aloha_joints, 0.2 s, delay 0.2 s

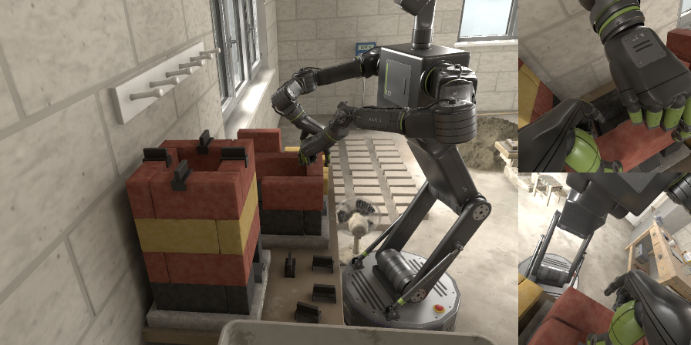R joints 80 10 -81 72 116 -95 -93, 410 26 265, 0 2 -100, -92 39 1, 44, tips 15 6 124, 15 87 125, 6 44 74, -10 40 65, -21 40 59. L joints 89 57 -100 120 67 -44 54, 448 117 265, -11 -27 -96, -91 40 -1, 44, tips 15 -7 124, 15 -87 126, 6 -44 74, -10 -40 66, -21 -39 59. Torso joints 461. Base. Camera 838 1219 813, -16 -88 -44, -97 21 -7
[1.560, 0.990, -1.739, 2.090, 1.170, -0.760, 0.941, 0.46, 0.015, -0.007, 0.124, 0.015, -0.087, 0.126, 0.006, -0.044, 0.074, -0.010, -0.040, 0.066, -0.021, -0.039, 0.059, 1.396, 0.172, -1.420, 1.262, 2.025, -1.663, -1.618, 0.46, 0.015, 0.006, 0.124, 0.015, 0.087, 0.125, 0.006, 0.044, 0.074, -0.010, 0.040, 0.065, -0.021, 0.040, 0.059, 0.461, 0.000, 0.000, 0.000]

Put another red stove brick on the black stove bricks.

[1.602, 0.908, -1.751, 2.067, 1.183, -0.815, 0.822, 0.45, 0.015, -0.007, 0.124, 0.015, -0.088, 0.126, 0.006, -0.044, 0.074, -0.010, -0.040, 0.066, -0.021, -0.039, 0.059, 1.368, 0.318, -1.387, 1.471, 2.006, -1.498, -1.511, 0.46, 0.014, 0.006, 0.124, 0.015, 0.087, 0.126, 0.007, 0.044, 0.074, -0.010, 0.040, 0.067, -0.021, 0.039, 0.060, 0.461, 0.000, 0.000, 0.000]
